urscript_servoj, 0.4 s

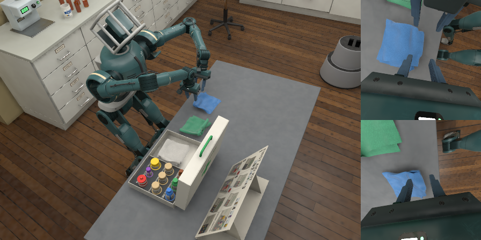R joints 112 -7 -117 87 -63 57 172, 393 121 77, 1 12 -99, -100 0 -1, 43. L joints 87 70 -94 119 -77 65 -46, 391 214 76, 2 -42 -90, -100 0 -3, 43. Torso joints 326. Base. Camera 1072 -1016 1343, -38 55 -74, 87 49 -8
servoj([1.9566, -0.1223, -2.0411, 1.5150, -1.1004, 0.9920, 2.9991]) # right
rq_move(155) # right
servoj([1.5159, 1.2222, -1.6320, 2.0700, -1.3497, 1.1421, -0.8028]) # left
rq_move(155) # left
set_torso([0.326])
set_base([0.000, 0.000, 0.0000])

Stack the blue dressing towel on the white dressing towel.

servoj([1.9129, -0.1786, -2.0895, 1.4816, -1.1689, 0.9173, 3.0148]) # right
rq_move(150) # right
servoj([1.4311, 1.2578, -1.6516, 2.0474, -1.3780, 1.0160, -0.8986]) # left
